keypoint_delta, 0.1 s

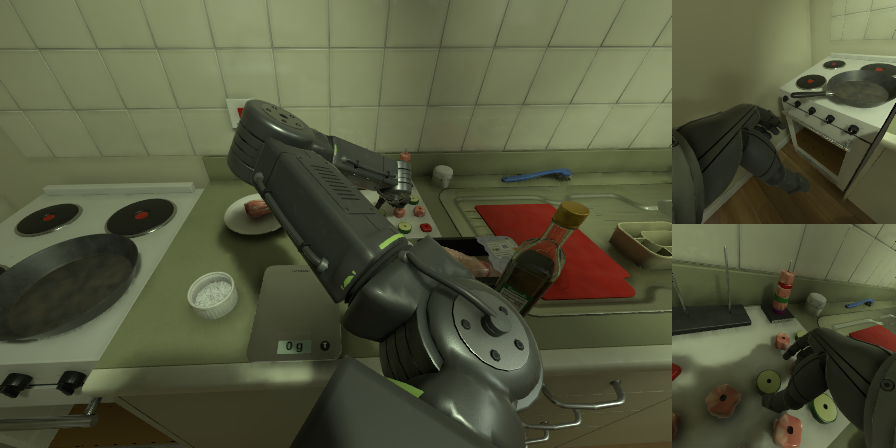R 136 445 615, -28 91 29, 72 0 69, 37, tips 13 6 104, 12 73 105, 5 37 62, -8 34 55, -18 33 50. L -500 286 -119, 17 88 44, 93 0 -37, 72, tips 13 3 104, 18 -82 105, 4 -82 105, -11 -82 102, -23 -83 89. Base. Head -58 40. Camera 497, 0 64 77, 100 0 0

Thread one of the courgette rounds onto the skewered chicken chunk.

R498508502503501504497501498t500503500i500496500m500500500r500500500l500500500 L500500500i500500500m500499500l500500500 B500500500 E500500
